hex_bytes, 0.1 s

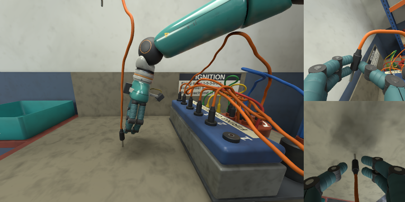R -73 154 300, -30 95 -5, 35 6 -94, 25, tips 0 -21 145, 12 20 147, -12 20 146. L -160 -256 375, 85 1 52, 43 56 -71, 8, tips 0 15 145, 12 -10 146, -12 -11 146. Base. Head -4 13. Camera 1070, 0 23 97, 100 0 0

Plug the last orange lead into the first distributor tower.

7C3802845800800800CC2800800800800800800800800800800800800800800800FFF800800800800800800800800800800800800800800
